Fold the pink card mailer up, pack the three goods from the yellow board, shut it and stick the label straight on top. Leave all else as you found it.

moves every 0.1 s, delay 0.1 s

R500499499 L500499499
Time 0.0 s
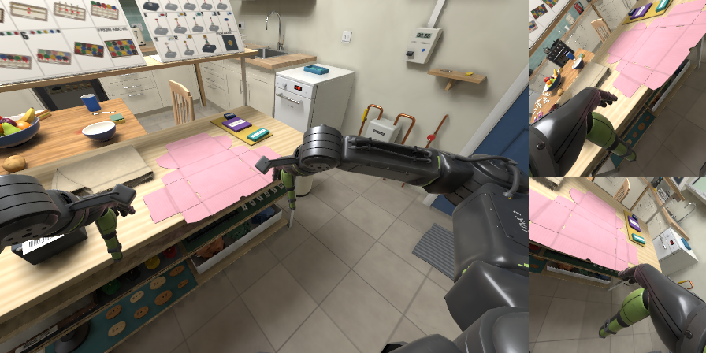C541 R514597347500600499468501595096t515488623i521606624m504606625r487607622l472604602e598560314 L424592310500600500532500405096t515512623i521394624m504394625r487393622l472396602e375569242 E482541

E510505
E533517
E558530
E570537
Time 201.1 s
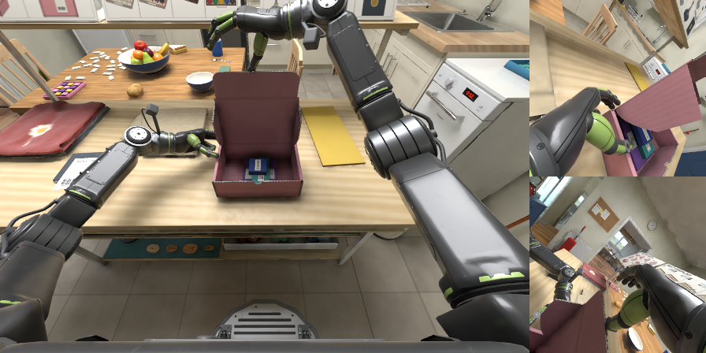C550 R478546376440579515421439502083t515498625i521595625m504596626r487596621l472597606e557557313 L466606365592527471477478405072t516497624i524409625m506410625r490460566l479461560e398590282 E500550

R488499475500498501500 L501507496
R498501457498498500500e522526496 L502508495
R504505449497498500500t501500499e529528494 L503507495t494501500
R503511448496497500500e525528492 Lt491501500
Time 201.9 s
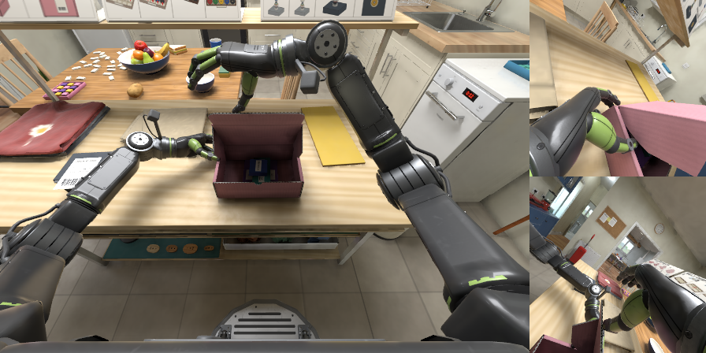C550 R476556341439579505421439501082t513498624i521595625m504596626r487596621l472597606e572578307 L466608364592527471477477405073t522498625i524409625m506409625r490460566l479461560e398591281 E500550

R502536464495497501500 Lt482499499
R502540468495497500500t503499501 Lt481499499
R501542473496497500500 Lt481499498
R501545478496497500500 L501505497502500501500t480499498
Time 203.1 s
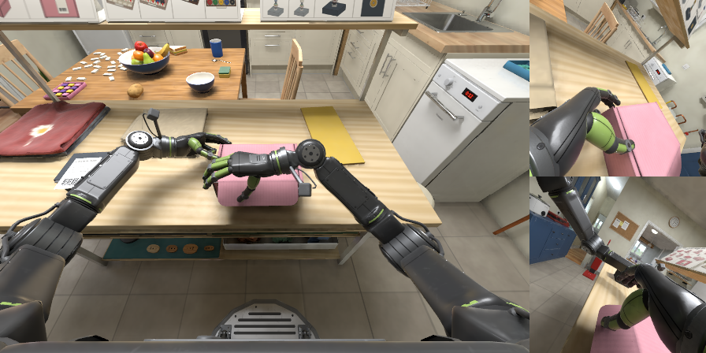C550 R476604322439578484421438501078t520503625i521595625m504596626r487596621l472597606e577607287 L466607365592526472478477405073t518498624i524409625m506409625r490460566l479461560e398591282 E500550

R500523503t496492499
R502501505503502503500t493492499 Lt475497496
R503483508505504506500t492494499
R504475509507505508500t491495499e506499499 Lt475497496
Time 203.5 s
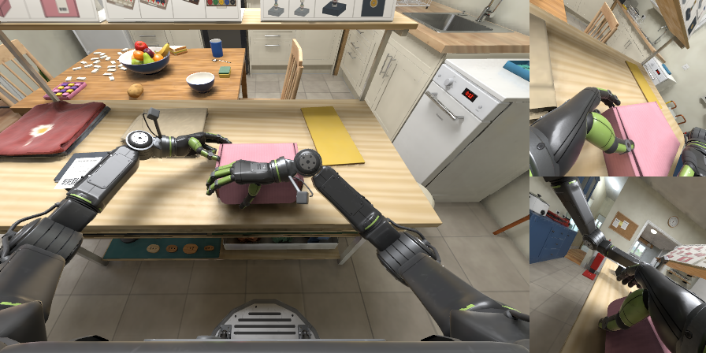C550 R476607323436576487424435502085t521496624i521595625m504596626r487596621l472597606e577609284 L466606365592526472478477405073t517498624i524409625m506409625r490460566l479461560e398591282 E500550

R505474510508506509500t490498499
R506474511508507509500t489499499
R506476512508507509500t488500499
R505477514508507509500t488500499
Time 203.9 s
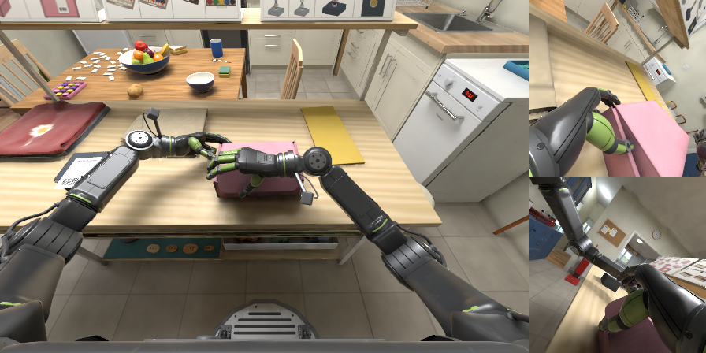C550 R478597327426567501433426502084t517496624i521595625m504596626r487596621l472597606e579610282 L466606365592526472478477405074t517498624i524409625m506408625r490460566l479461560e398591282 E500550

R505480517507507509500t489500499 Lt476496496m501502500
R504486520507507507500
R503493518506506504500
R502496511t496500500 Lt476496497
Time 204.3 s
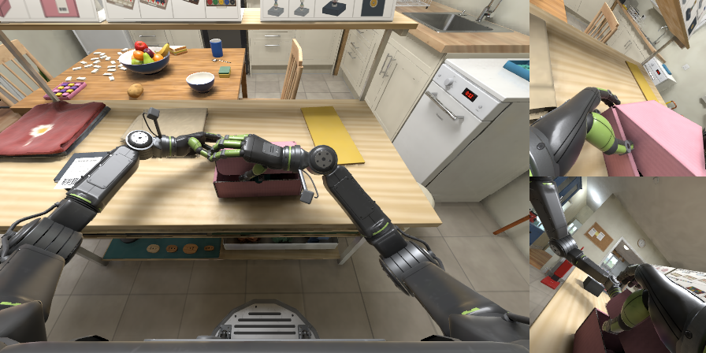C550 R478591334421559514440420501084t511497624i521595625m504596626r487596621l472597606e578612281 L466606365592526472478477405074t517498624i524409625m507408625r490460566l479461560e398591282 E500550

R501498504501501501500
Rt498500500 Lm500503500
Rt499500500
Rr500491500l500492503 Lt477496497m499503500
Rr500483500l497490504
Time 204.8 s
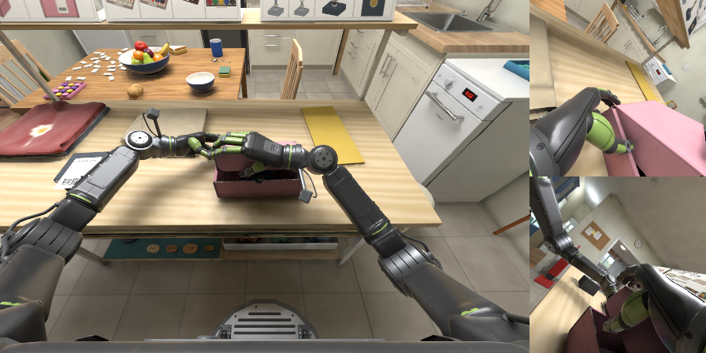C550 R479591335420559515441419501084t511497624i521595625m504596626r487596621l472597606e577612280 L466606365592526472478477405074t517498624i524409625m507409625r490460566l479461560e398591282 E500550

Rt499500499r497488502l497484505 Lt477495497
Rr497483499l498484503
Rr496483498l499484502
Rr498483498l501484501
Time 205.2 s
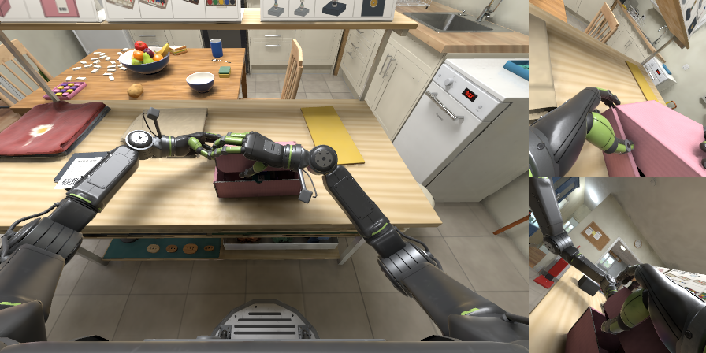C550 R478591335420558515441419501085t514495624i521595625m504596626r483583622l469577612e577612280 L466606365592526472478477405074t517498625i524409625m506409625r490460566l479461560e398591282 E500550

Rr501484497l503485499
Rr504485497l504485498 Lt478495497
Rt494502500r504488497l504489498
hold
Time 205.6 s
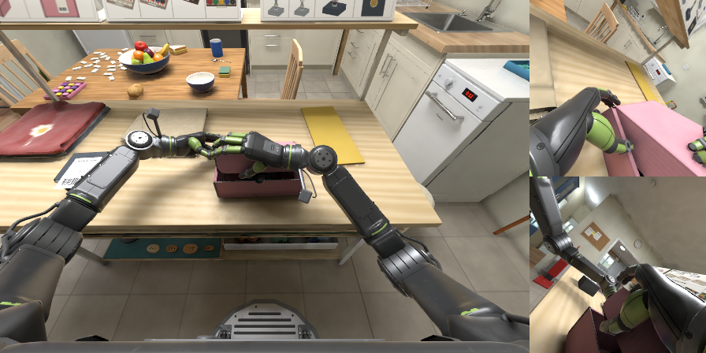C550 R478591335420558515441419501086t516494624i521595625m504596626r482573621l472559611e577612280 L466606365592526472478477405073t517498624i524409625m506409625r490460566l479461560e398591282 E500550

hold
hold
R500500501500500492500
R499502501500500484500
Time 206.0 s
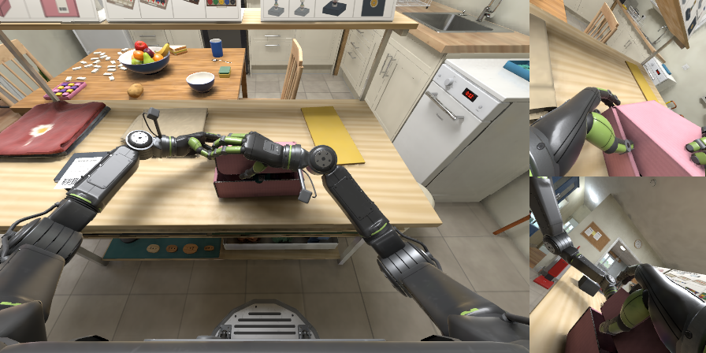C550 R478591335421559515440420501087t516493624i521595625m504596626r483570620l473556611e578611282 L466606365592526472478477405073t517498624i524409625m506409625r490460566l479461560e398591282 E500550

R500503501500500481500r501495499
R501503501500500481500t494500500r501494498 Lt479495497
R501503500500500481500t495499499r502493498
R501503500500500482500t495498499r502493498 Lm500501500
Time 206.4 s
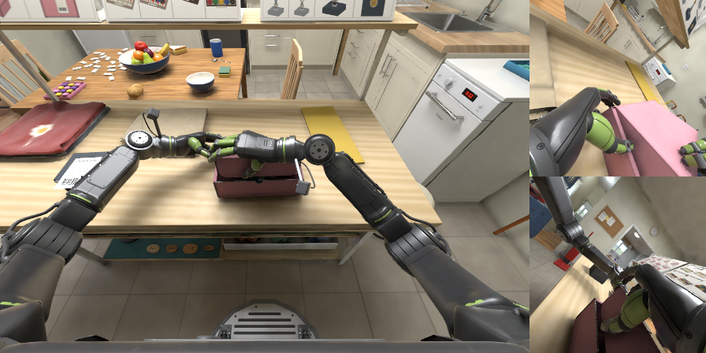C550 R478594335439578514421438501085t514496624i521595625m504596626r484565618l474554610e581601291 L466606365592526472478477405073t517498624i524409625m506410625r490460566l479461560e398591282 E500550

R502502500501500488500t495498499r501494498 Lm500501501
Rt495497499
R502499501500500498500 Lt479495498
hold
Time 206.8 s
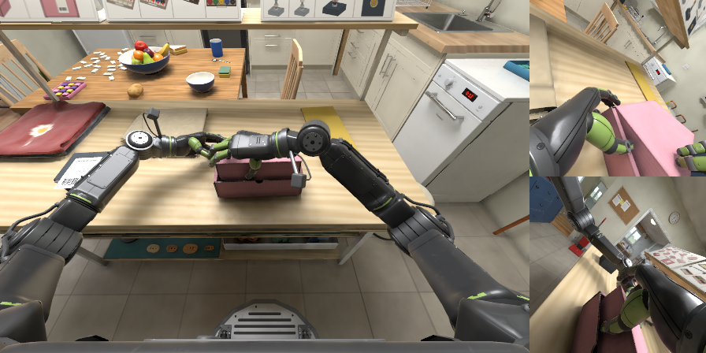C550 R479595335450585515414450501086t514495624i521595625m504596626r484561617l474554610e581597294 L466606365592526472478477405073t517498624i524409625m506409626r490460566l479461560e398591282 E500550

hold
R503501491501503498500
R505504484500506496500 Lm501502499
R507511488498506495500 Lt479495497
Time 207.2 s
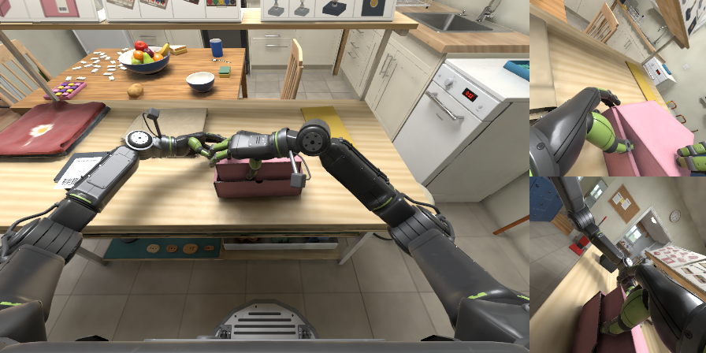C550 R480596332453587516413452504087t512493623i521595625m504596626r485560616l474554610e583598293 L466606365592526472478477405073t517498625i524409625m506410626r490460566l479461560e398591282 E500550

R507518497497505496500r501496498 Lm500501499
R504518500r502493497 Lt480495497
R501514500499501499500r502492496
R501513500r502492496 Lt480494498m499500500
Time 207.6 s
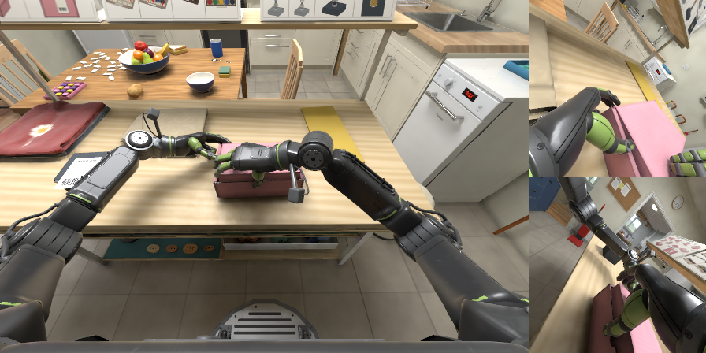C550 R482602330458589516411456510088t509493623i521595625m504596626r486556614l474554610e584600290 L466606365592526472478477405073t517498624i524409625m507410625r490460566l479461560e398591282 E500550

R500509500r502493496 L500507498
R500492498r502494496 L499497502502500501500m500499500e498496501
R503474497r502494496 L496487506502499501500
R515460498r501495497 L483484507
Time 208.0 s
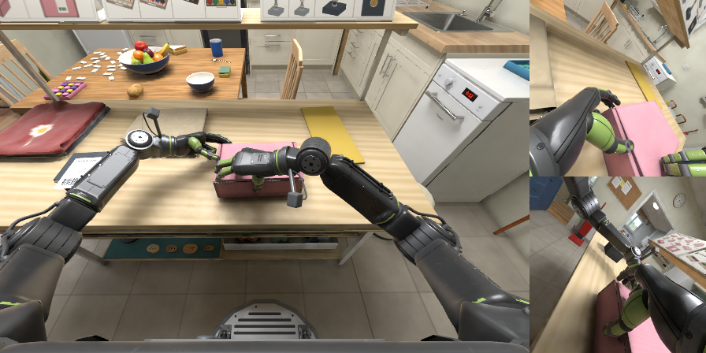C550 R482602330458589516411456511088t509493623i521595625m504596626r488547609l474554610e585599291 L466605366592527472478476405073t511498624i524409625m506410625r490460566l479461560e397589283 E500550

R532456500500501501500r500497498 L470487506t491495498
R558466504498506503500 L465488505t496498499
R581479509496513505500 L468487504t506502501
R592486512495516506500 L482491501t514504502
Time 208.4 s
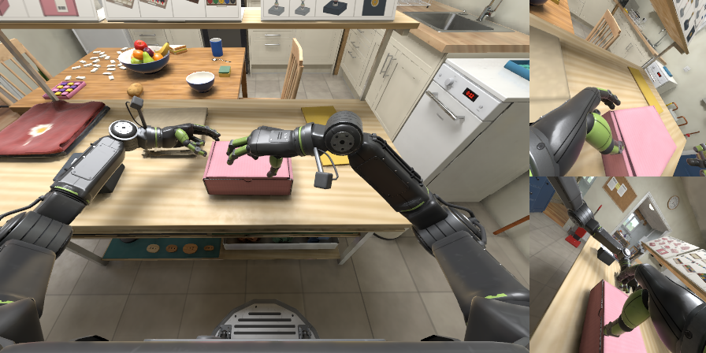C550 R501587331457589517413454518088t509493623i521595625m504596626r489543607l474553610e602592284 L454599368592527473479478405068t499492622i524409625m506409625r490460566l479461560e396585283 E500550

R587487511495515506500 Lt514504502
R554491507497509504500 L500498499t509503501
R519497503499503501500
hold
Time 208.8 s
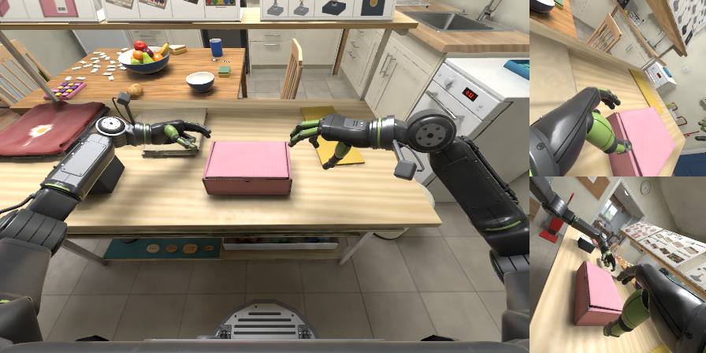C550 R529583336454586520421450535088t509493623i521595625m504596626r489543607l473553610e615588272 L450598369592528473479478405073t514497625i524409625m506409625r490460566l479461560e394585283 E500550

Lt501500500
hold
hold
R501500498
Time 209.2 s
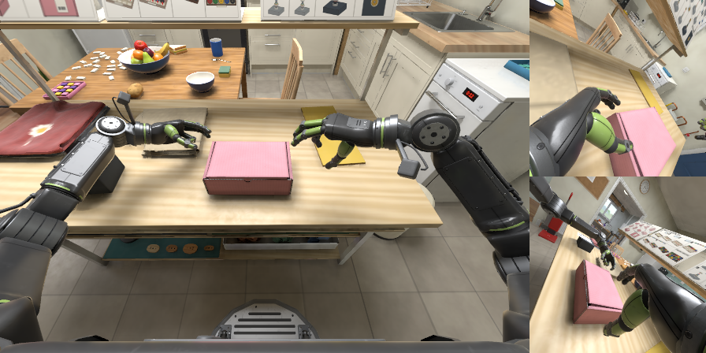C550 R529583336454587520421450535088t509493623i521595625m504596626r489543607l473553610e616588272 L450598369592528473478478405073t515497625i524409625m506409625r490460566l479461560e395585283 E500550

R501501499 L501499499
hold
hold
hold
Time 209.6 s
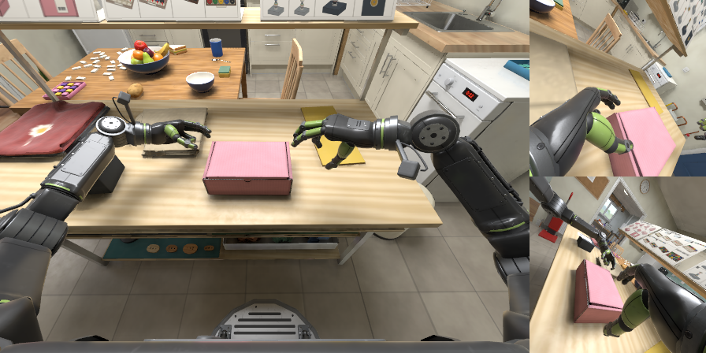C550 R529583336454587520421450535088t509493623i521595625m504596626r489543607l473553610e616588271 L450598369592528473478478405073t515497625i524409625m506409625r490460566l479461560e395585283 E500550

hold
Le506507501
Le510512501
Le511513501
Le512513502
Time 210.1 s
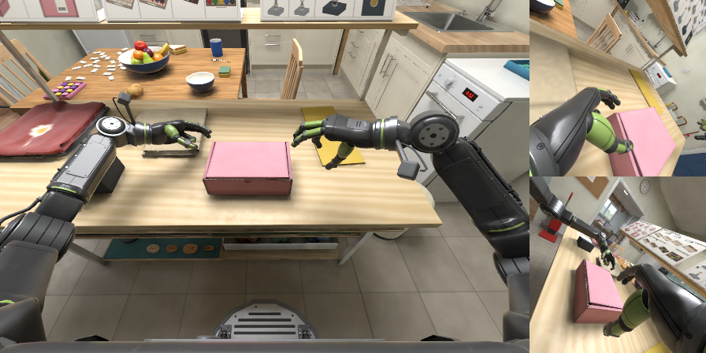C550 R529583336454587520421450535088t509493623i521595625m504596626r489543607l473553610e616588271 L450598369592528473479478405073t515497625i524409625m506409625r490460566l479461560e398589283 E500550

Le514513502
R499499502500500499500t506510502i500494501m500495500r499514515l499500499 L494497495503498502500t500491500i500511500m500510500e505512494
R497501509499498496500 L480493484510493509500t500489500i500513500m500512500e482510473
R494502514498497493500i500495500m500495500r500510510 L467488474516489514500t500489500i500513500m500512500
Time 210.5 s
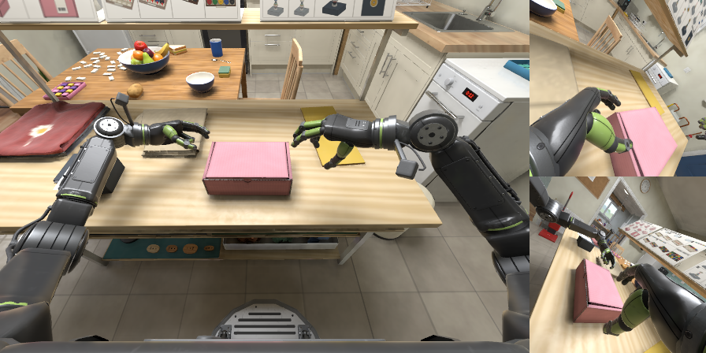C550 R528584338456588519419452534077t514500624i521591626m504592626r487554620l473553609e614588274 L447597366591535479484483403057t515490625i524418625m506417625r490460566l479461560e397594278 E500550

R493502516497497493500t501505500i500497500m500495500r501498502 L463486470519488516500t500490500i500512500m500512500
R494503517497497493500t500504500i500497500m500495500 L463486469519488516500t500491500i500505500m500505500
R494504518498497492500t500505500i500496500m500495500r500495500 L465487470519488515500t500492500i500505500m500505500
R495503518498497492500t500506500m500495500 L467488471519488515500t500497500m500503500
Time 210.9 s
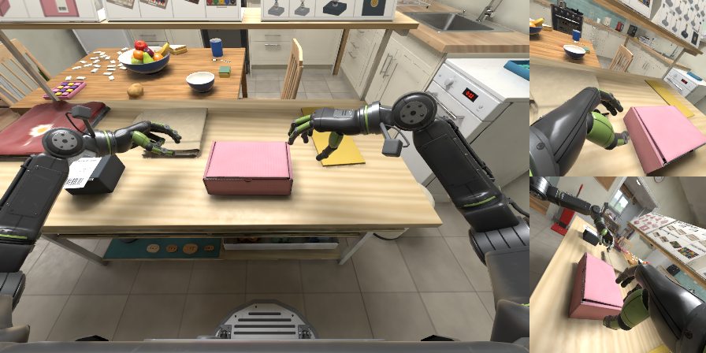C550 R526586346466593513413463532066t515505625i521587626m504586626r488552622l472553609e608585284 L431593355581558509504510401036t515479625i524428625m506427625r490460566l479461560e382591255 E500550

R495503517498497493500t500506500i500497500m500495500 L468488471519488515500t500499499i500501500m500501500e481488444
R495503516498497493500t500506500i500496500m500495500 L469488470518489515500t500499500i500501500m500501500e491496447
R495503517498497493500t500508500i500496500m500495500 L468490470518488516500t500493499i499503500m500503500l500500499e502508449
R495503518498497493500t500508500i500496500m500495500 L467490471518488516500t501486497i499507499m500506498r500500497l500500497e513519452
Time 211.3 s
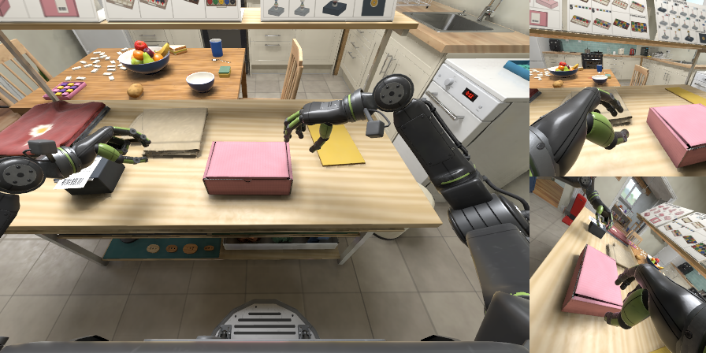C550 R524588353475597508408474529052t515513625i521582626m504580626r488551622l472553609e600581293 L416588343561568540515539409031t515476624i524431625m506430625r490460566l479461560e378589231 E500550

R494503517498497493500t500508500i500496500m500494500 L466490471518488516500t500501500i500499500m500501500r500500499l501500500e521525455
R495503515498497494500t500507500i500495500m500494500 L464492470519487516500t500505501m500498501r500500501l500500501e527526456
R498501508499498496500t500507500i500495500m500494500 L464498468519487516500
Rt500507500i500494500m500494500 L464503468518488515500i500499500
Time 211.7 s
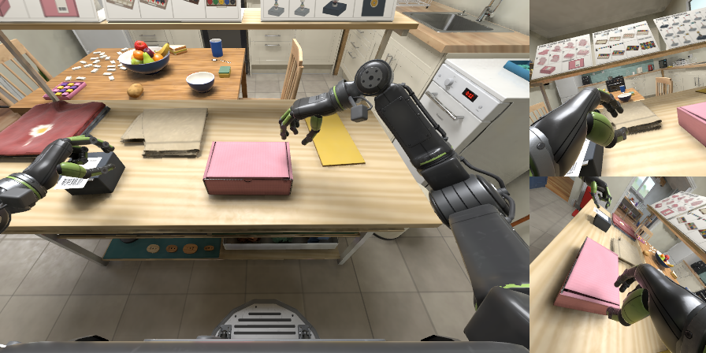C550 R522590360483599504405483525037t515523625i521576626m504573626r488551622l472553609e594577299 L401585332535565568517567428030t515475624i524430625m506430625r490460566l479461559e389600212 E500550

Rt500507500i500494500m500494500 L465509469516489514500
Rt500507500i500494500m500494500 L465514470515489513500e545528475
Rt500506500i500494500m500494500 L465517471515489512500e559542493
R501500500t500506500i500494500m500494500 L465518471515489513500e566547511
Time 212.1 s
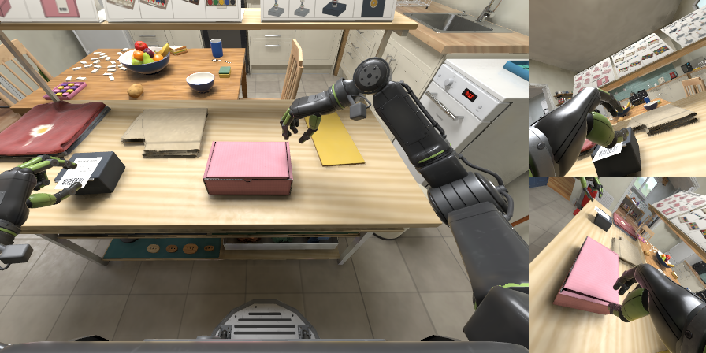C550 R522589360484599505405483525021t515531625i521569626m504565626r488551622l472553609e594577300 L384589320511551586512585448031t515476624i524430625m506430626r490460566l478461560e408612202 E500550

Rt500506500i500494500m500494500 L469518475514491513500e558539523
Rt500506500i500493500m500494500 L475520483512493511500e544528528
Rt500506500i500493500m500494500 L483520494508495507500
Rt500506500i500493500m500494500 L492520505504497504500
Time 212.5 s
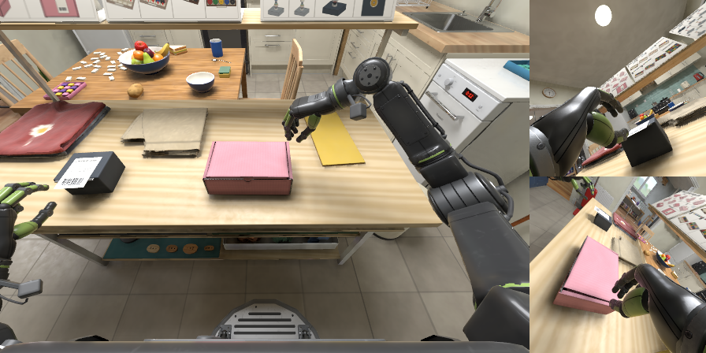C550 R522589360484599505405483525006t515538625i521560626m504557626r488551622l472553609e594577300 L372597312493535593504594465031t515476624i524430625m506430626r490460566l478461560e427624212 E500550

Rt500505499i500493499m500494499 L498516509
Ri500493499m500495499 L500508506
Rt500503499i500497499m500499499
Rt501515494i500493497m501497498 L501499500
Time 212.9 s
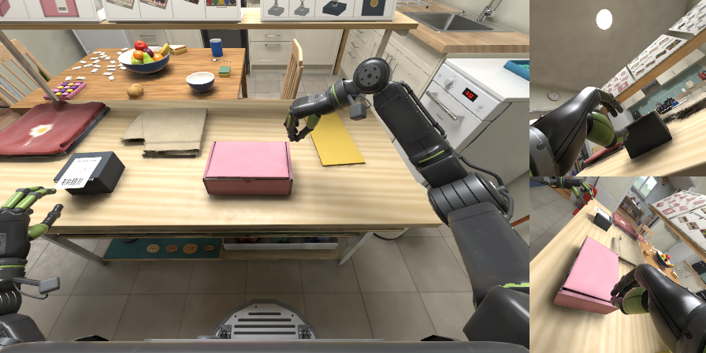C550 R522589360484599505405483525000t515542624i521554625m504551625r488551622l472553609e594577300 L371601315492534594503594466031t515476624i524430625m506430626r490460566l478461560e429626216 E500550

Rt503529486i499486493m501493496
Rt503523489i499488495m500494497
Rt502513495i499492497m500497499
R500499500t501502499i500497499m500499500 L500499500
R500499501t500498500i500499500m500501501
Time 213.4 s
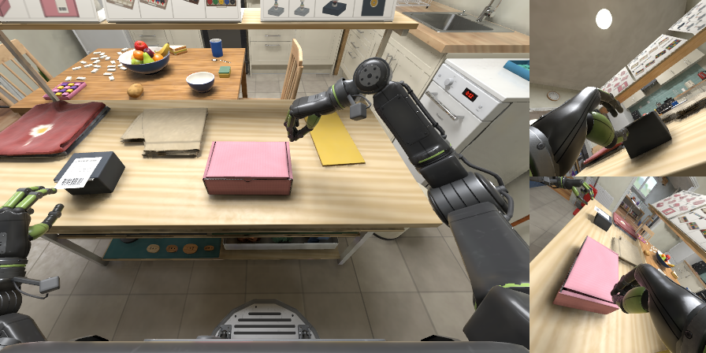C550 R522589360484599505405483525000t515547623i521555625m504551625r488551622l472553609e594577300 L371601315492534594503594466031t515476624i524430625m506430626r490460566l478461560e429626216 E500550

hold
hold
hold
Rm500499499 L499505511t500499500i500501500m500501500
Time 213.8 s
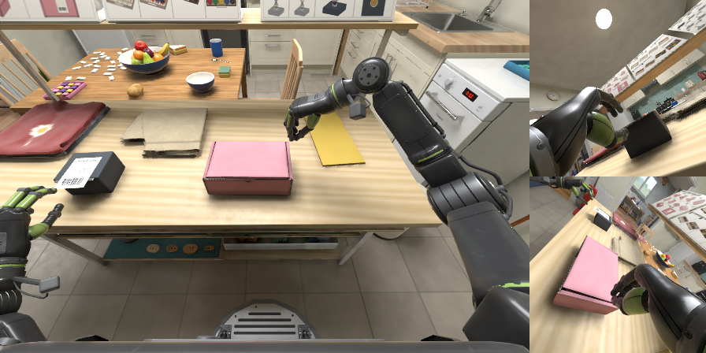C550 R522589360484599505405483525000t515544623i521555626m504552625r488551622l472553609e593577300 L371601315492534594503594466031t515476624i524430625m506430626r490460566l478461560e429626216 E500550

Ri500498499 L498510522500501500500
Rt501502500 L499507524
Rt501503500 L500502519
Ri499498499 L499498515
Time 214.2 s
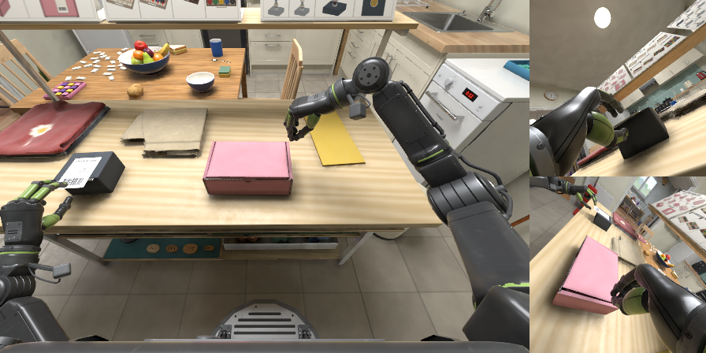C550 R522590360484599505405483525000t515544624i522555625m504551624r488551622l472553609e593577300 L370605324493534594502594466029t515475624i524431625m506431626r490460566l478461560e427627223 E500550

L499498514
L500498508
L501499502
hold
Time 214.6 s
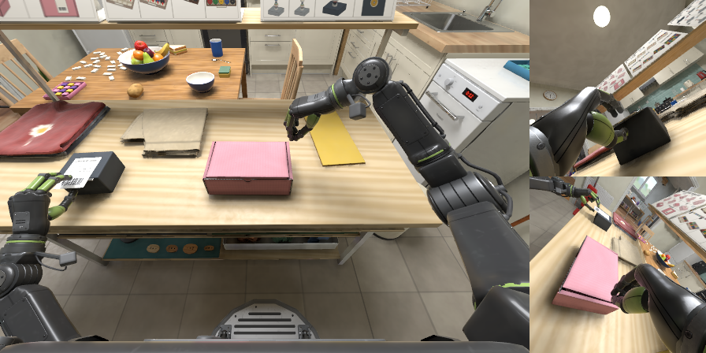C550 R522589360484599505405483525000t515545624i521555625m504551625r488551622l472553609e593577300 L370604328493534594502594466029t515475624i524431625m506431626r490460566l478461560e425627226 E500550

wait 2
Lt500495500i500504500m500506500
hold
Lt500495500i500504500m500506500
Lt500496500i500504500m500506500
